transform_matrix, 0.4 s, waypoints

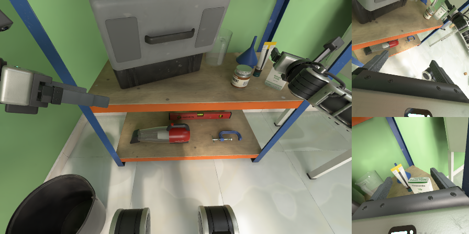R 610 -417 144, 92 -38 -10, -39 -90 -18, 101. L 369 171 178, 45 -64 -62, -64 -72 27, 110. Camera 120 -3 373, 68 -2 -73, -3 -100 0
right matrix: 0.020 -0.388 0.921 0.610 -0.203 -0.904 -0.377 -0.417 0.979 -0.180 -0.097 0.144; gripper: 0.101
left matrix: 0.623 -0.639 0.450 0.369 -0.275 -0.718 -0.639 0.171 0.732 0.275 -0.623 0.178; gripper: 0.110

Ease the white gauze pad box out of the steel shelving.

right matrix: 0.225 -0.584 0.780 0.613 -0.233 -0.809 -0.539 -0.425 0.946 -0.061 -0.318 0.132
left matrix: 0.623 -0.640 0.450 0.369 -0.275 -0.718 -0.640 0.171 0.732 0.275 -0.623 0.178
